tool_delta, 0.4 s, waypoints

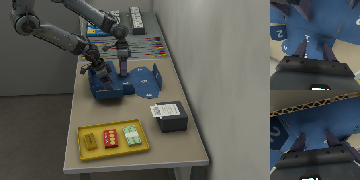R -124 894 1377, 38 92 6, -17 0 99, 70. L -61 869 1473, 5 95 -30, -16 31 94, 55. Base. Camera 913, 0 56 83, 100 0 0

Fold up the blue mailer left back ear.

R508501506500501500501 L501500516500500500500 B500500500
